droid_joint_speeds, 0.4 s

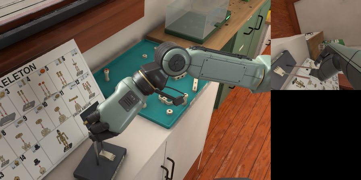R joints -37 -4 110 18 -53 -76, 487 349 176, 67 9 -73, -9 100 3, 4, tips 20 41 148, 21 73 150, 8 54 76, -13 52 67. Torso joints 748. Camera 165 718 694, 38 -68 -63, -87 -49 0

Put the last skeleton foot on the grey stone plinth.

[0.00, -0.02, -0.11, 0.03, 0.13, -0.05, 1.00, 0.000, 0.000, 0.000, 0.000, 0.000, 0.000, 0.000, 0.000, 0.000, 0.000, 0.000, 0.000, 0.000]
